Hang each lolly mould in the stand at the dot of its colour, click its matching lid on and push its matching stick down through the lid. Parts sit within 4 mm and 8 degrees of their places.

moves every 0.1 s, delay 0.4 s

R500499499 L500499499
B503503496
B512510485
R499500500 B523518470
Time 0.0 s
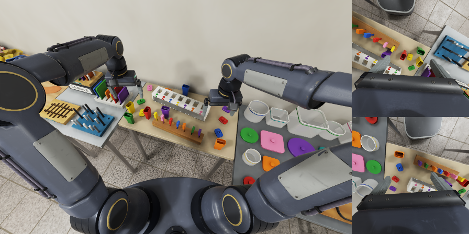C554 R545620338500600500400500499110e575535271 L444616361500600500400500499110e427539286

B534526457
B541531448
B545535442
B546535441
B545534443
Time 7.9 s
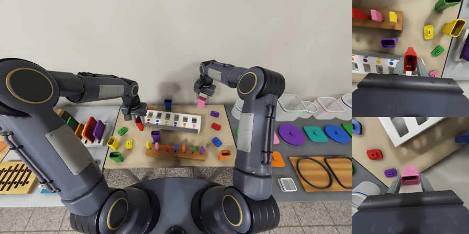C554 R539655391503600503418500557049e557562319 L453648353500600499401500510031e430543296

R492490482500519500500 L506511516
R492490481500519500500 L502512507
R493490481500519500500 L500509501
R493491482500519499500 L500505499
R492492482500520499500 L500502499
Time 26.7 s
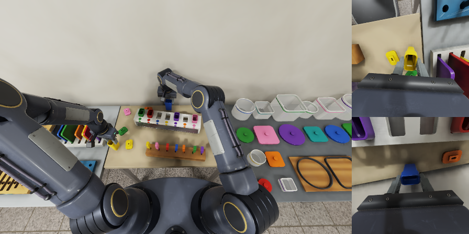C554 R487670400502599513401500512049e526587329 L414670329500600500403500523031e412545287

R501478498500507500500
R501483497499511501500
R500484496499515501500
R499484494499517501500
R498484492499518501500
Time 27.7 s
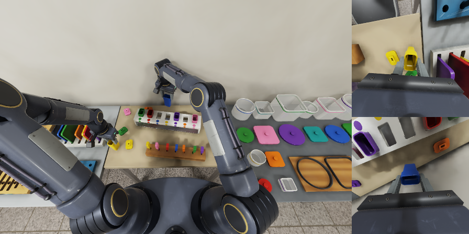C554 R486655397504599510412499547049e524580326 L414670329500600500403500523031e412545287

R495490486499519500500
R494491485499518500500
R494491485500518500500
R495492485500518500500
R495493485500518500500
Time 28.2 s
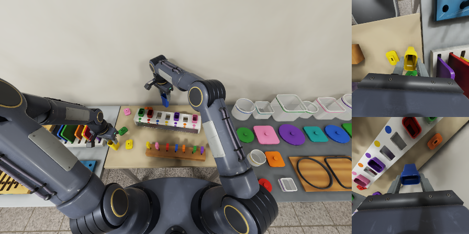C554 R483649390507600506433500574049e522575323 L414670329500600500403500523031e412545287

R495493485500518499500
R494493484500518499500
R494494484500518499500
R494495484500518500500
R493497483500518500500
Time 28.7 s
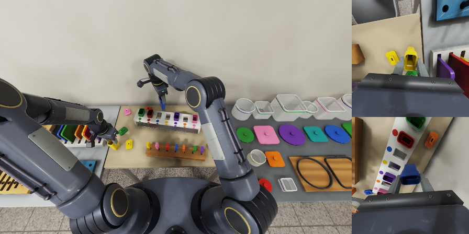C554 R480646383509600504460500591049e520571319 L414670329500600500403500523031e412545287

R494500484500518499500
R495504486500518498500
R497507490500515499500
R499508494500512499500
R501508498
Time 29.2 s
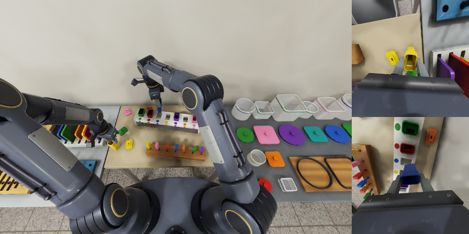C554 R475643375511599500493501600049e517567315 L414670329500600500403500523031e412545287

R501507499501502500500
R501505499
R501502499
hold
hold
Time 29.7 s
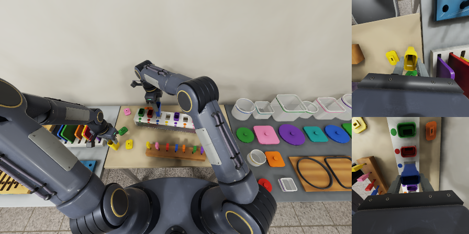C554 R474648372513599498514501599049e514567314 L414670329500600500403500523031e413545287

hold
R501508499
R502518499
R502527499
R501531499
R501528499
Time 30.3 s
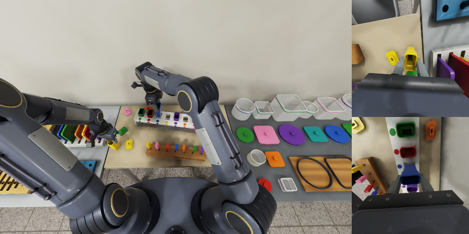C554 R474649372513599498515500599049e514568314 L414670329500600500403500523031e412545287

R501523499500499501513
R501512499
R501504498
hold
hold
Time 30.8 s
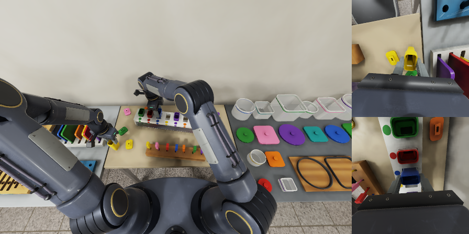C554 R474663372513599498515500599049e512573316 L414670329500600500403500523031e413545287

hold
hold
hold
R501484499e504496500 L502487500
R503471498500500500482e507488497 L505475502
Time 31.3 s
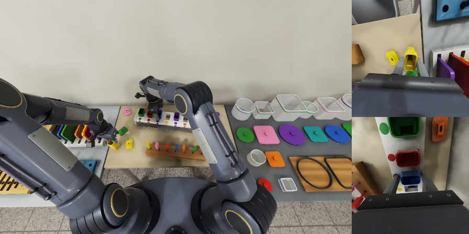C554 R474667371512599498514500599062e512574317 L414670329500600500403500523031e412545287

R511469493e512479493 L515469507
R520475485500499501500 L525470512500499500500
R532484478500498501500 L533474517
R542492472500498501500 L540477521500499500500
R546498470500498502500 L543482523
R547500468500497502500 L544485524500499500500
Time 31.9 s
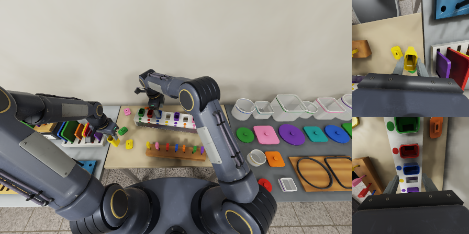C554 R477656370512599498514500599062e515568315 L418660332500600500403500522031e415542282

R548501467499497502500 L545487524500498500500
R547501468499498501500 L544488523
R546501469500498501500 L544488523501499500500
R546500468500498502500 L544487523501499500500
R546500468500497502500e536487479 L543488523500499500500
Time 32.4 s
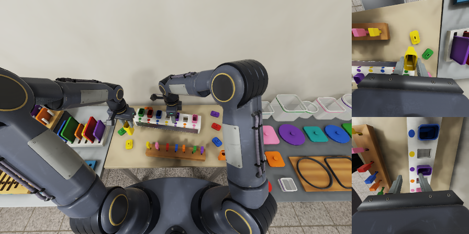C554 R500653354509600499509500600044e532550305 L440649344500600500402500520031e422540285

R546501468500497501500e535489478 L544488523500498500500
R547501468499497501500 L545489524
R546501469499498501500 L543492523
R546501468500498502500 L540499521500499500500
R545501468500497502500 L533506518
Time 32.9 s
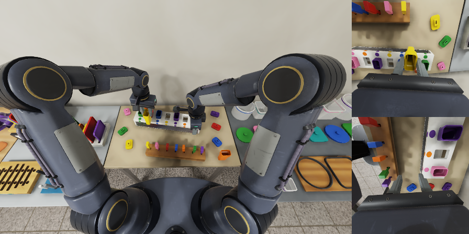C554 R525654337505600500504500600044e551539293 L464643357500600499402500518031e433543296

R544503470500497501500 L522513512501499499500
R540507472500498501500 L511517506
R530514478 L503515502
R518518487500499500500 L500510500
R508514494 L499506500
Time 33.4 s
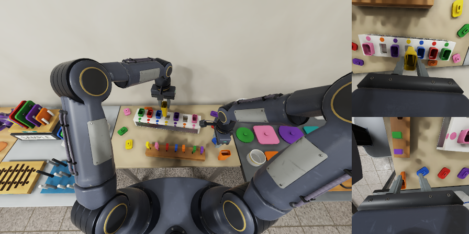C554 R550655320501600500499500600044e568535277 L485642369499600499401499516031e446550308

R502507498
R499502499 L499500498
hold
L499499499
hold
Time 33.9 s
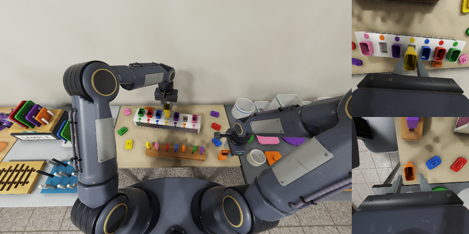C554 R562662312500600500497500600044e573535274 L487649370500600500401500515031e449554312

hold
hold
hold
R499500499 L499499499
R498500499 L498499499
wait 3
R499502499 L499503499
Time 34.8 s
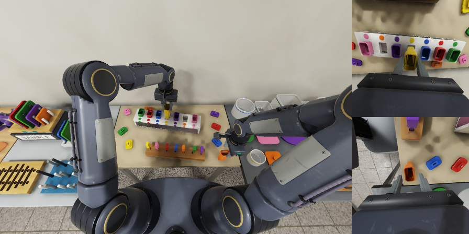C554 R562663312500600500497500600044e573535275 L487649370500600500401500515031e449554312

R499505498 L498508499e496505505
R499507498 L498514500e497507507
R499508499 L499518499
R500509499 L499524499
R500510498 L500528499
R500509499 L500526499
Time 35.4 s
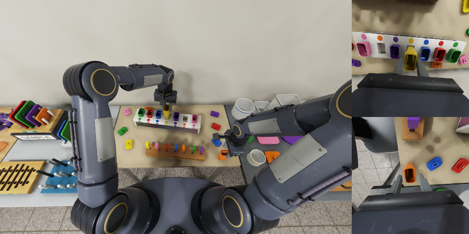C554 R561664312500600500497500600044e572536277 L486652370500600500401500515031e448555312

R500506499 L500520499
L499511499
R499500499
hold
R499500500500500500481 L499500499500500500513
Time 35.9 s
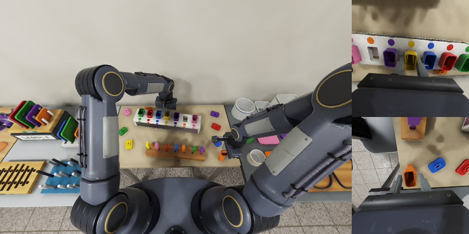C554 R562670312500600500497500600044e571538284 L486665370500600500401500515031e450560317

hold
R500499499
hold
hold
hold
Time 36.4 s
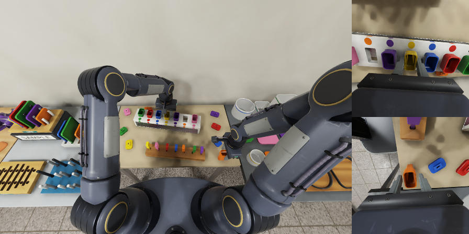C554 R561670312500600500497500600044e570538285 L486667370500600500401500515031e450562318

R499499499500500500491
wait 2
R500487499500499500500 L500486499
R499474500500497500500 L498472499500501500482
R495469503500492500500 L492469497500503500500
R491470509500486500500 L484474495500505500500
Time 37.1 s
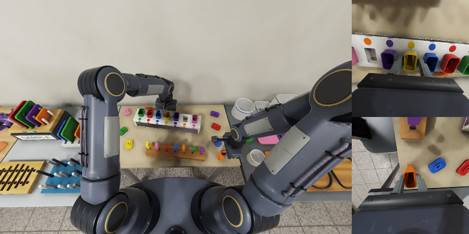C554 R561670312500600500497500600031e571538285 L486667370500600500401500515044e450562318

R484473517500483500500 L471484493500507500500
R478476523500481500500 L459493491500508500500
R476482525500481500500 L452502489500509500500
R474485527500481500500 L448508488500511500500
R474488528500481500500 L448511488500511500500
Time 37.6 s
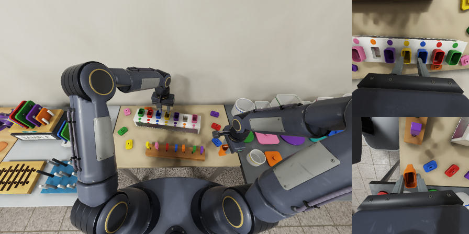C554 R559656315500600500481500598031e573534272 L481654369500600500402500521029e446556313

R473489529500481500500 L448513488500510500500
R474491528500482501500 L450513488500510500500
R474491528501481501500 L449513487500510500500
R473491529501480500500 L448514487500511500500
R474491528501481500500 L451516488500511500500
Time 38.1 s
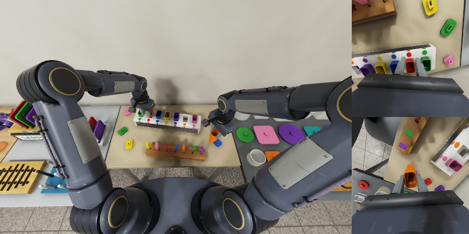C554 R545648330501600499447501585031e570535277 L455658363500600500408500539026e430552307

R474491529500481500500 L454521489500510501500
R475491528500482500500 L462524492500509501500
R474493529500481500500 L474526494500508500500
R473495529501481500500 L485525495500506500500
R475501528501481501500 L494517498
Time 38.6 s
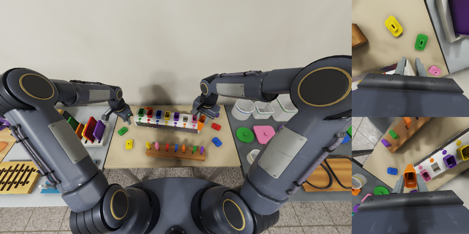C554 R531643346500600500420500560031e565539290 L427667357501600500417501556026e415553302

R478507524501482501500 L499507499
R486514516500486500500e492518522 L501502499
R492517509500489500500
R498514503501494500500
R500510500
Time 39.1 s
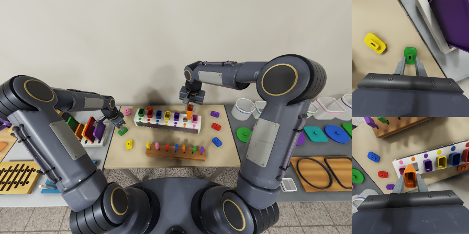C554 R516642363500600499403500525031e556548305 L416679355500600500424501565026e409561304

R501505499
R501502499
hold
hold
hold
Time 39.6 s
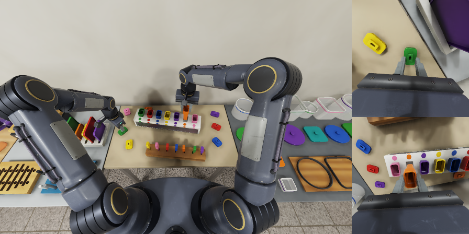C554 R513649366500600500401500515031e554552310 L416679355500600500424500565026e409561304

hold
L501499499
R501499499
L502499499
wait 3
R502503497500500501500 L500501499500501500500
R502507496 L501503499
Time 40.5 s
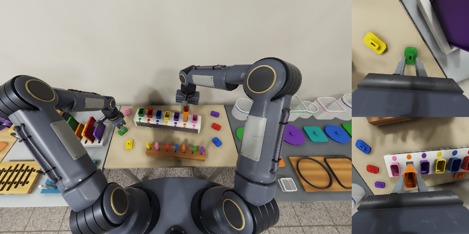C554 R513649366500600500401500515031e554552310 L417679355500600500424500565026e409561304

R501512497500500501500 L501505499
R501518498 L500505499
R501524499 L500505499
R501528499 L501505499
R501526499 L501505499
R501521499 L501503500501501500500
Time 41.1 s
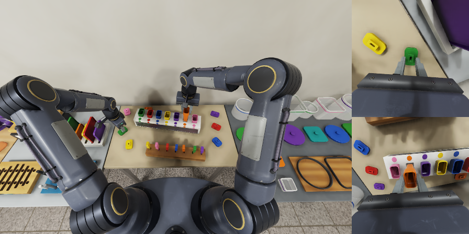C554 R514652365499600500401499515031e555553311 L417680355500600500424501565026e409561305

R500511499 L500501500
hold
hold
R501500499500500500513 L501499499500500501474
hold
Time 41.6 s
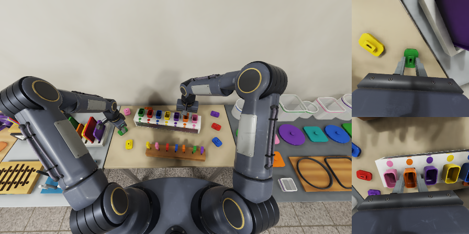C554 R514667365499600499401499515031e552559317 L417683355501600500425500566026e409563307

hold
hold
hold
hold
hold
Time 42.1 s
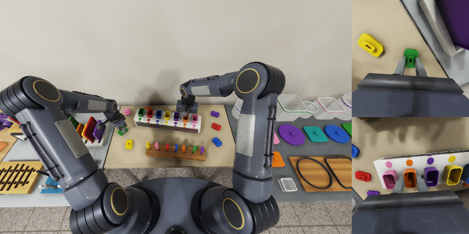C554 R514667365499600499401499515031e552559317 L417684355500600500425500566026e409563307

hold
R500486500 L501484499500499500500
R501473499500499500482 L502469500500497500500
R506471495500495500500 L508461504500492500500
R512476492500492500500 L515459510500487500500
R521486487500490500500 L524459517500485500500e513488495
R529495482500488500500 L532461521500483500500
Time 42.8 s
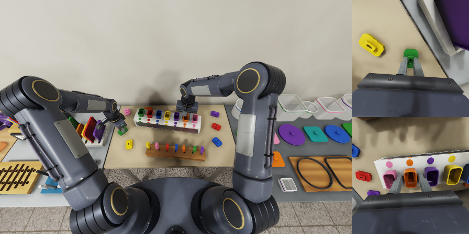C554 R514665365499600500401499515044e553558316 L417681355500600500424500565015e409561305

R535505478500486500500 L537465524500482500500
R539512475501484500500 L540470526500483500500
R541516473500484500500 L538479526500485500500
R541517474500484500500e528499488 L534488523500487500500
R541518474500483500500 L524503516500489500500
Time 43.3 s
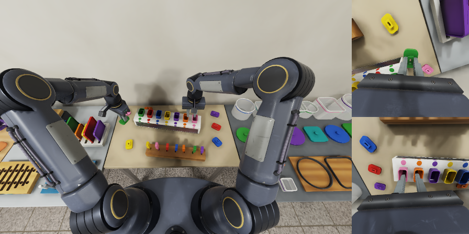C554 R522655360499600500400499499026e561551308 L427660362500600500411500546015e416553301

R540519474500483499500 L514514509501491500500
R538522475500484499500 L506515503501495499500
R535524478500485500500 L501510500
R526525483500487500500 L499505499
R514523490500490500500 L500502499
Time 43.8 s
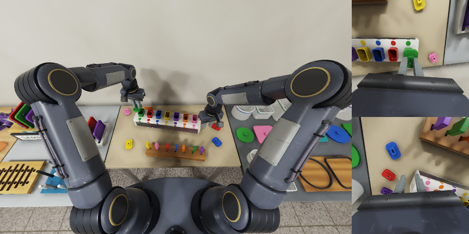C554 R544663346499600500405499469026e575549300 L445651375499600500402500520015e427554308

R506516495500494499500
R502507498 L499500499
R499502499
hold
hold
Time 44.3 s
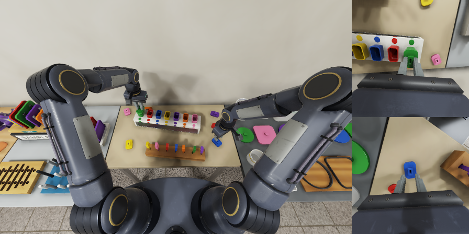C554 R559676337499600500416499445026e583552300 L447656376500600500401500516015e428557311

hold
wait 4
R499501499 L500504500500499500500
R498504499 L501509500
R499505499 L501510500
R499504499501500500500 L500509499
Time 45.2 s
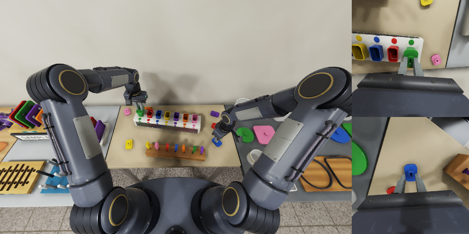C554 R560679336500600500417500444026e583553301 L447656376500600500401500516015e428557311

R499504499 L499509499
R499505499 L499510499
R500506499 L500509499
R500506500 L500510499
R500503500 L499510499499500500500
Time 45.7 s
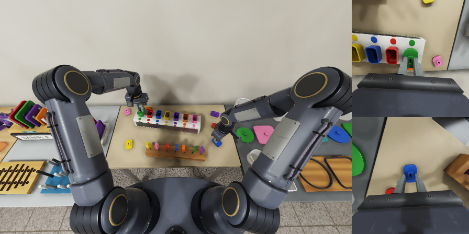C554 R559681336500600500417500444026e582554303 L447661376500600500401500515015e429559313

hold
hold
R499499500500500500474 L499505499500500500511
L499501499
L500500499
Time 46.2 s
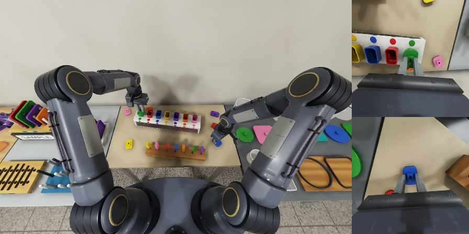C554 R559684336500600500417500444026e581556306 L447662377500600500401500515015e429559314

L500500498
hold
hold
hold
hold
R500484499 L499488499
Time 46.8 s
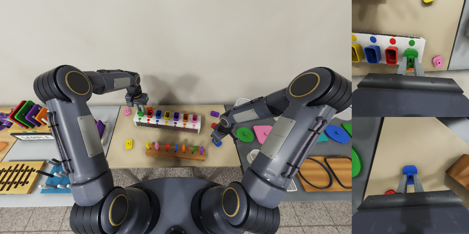C554 R559683336500600500417500444015e581556305 L447661376500600500401500515025e429559313

R499469499500501500500 L497477500500499500500
R496462500500503500500 L492476503500495500500
R492462502500504500500 L486484507500492500500
R482468508500506500500 L478496511500488500500
R471473512500509500500 L472505514500485500500
R460477516499510500500 L468513516500483500500
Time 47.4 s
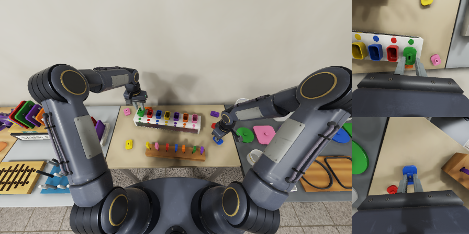C554 R559675336500600500416500445015e582552300 L446655376500600500401500513026e428557311

R454482518500510501500 L468517516500483501500
R451486519500511501500e479505519 L469521516500483501500
R450489519500511500500e476508522 L469524515500483500500
R448489520500511500500 L471529515501484500500
R450490520500511500500 L475531512501487500500
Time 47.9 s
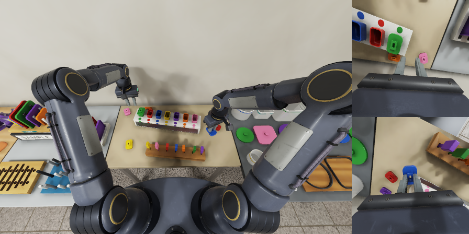C554 R544659343500600500409500458015e577546295 L432657384500600499401500487026e426561314

R451490520500511500500 L484529508501491500500
R451490520501511501500 L492526504500495500500
R450489520501511501500 L497517501
R450490520500511500500 L499507499
R451491519500511500500 L500501499501500501500
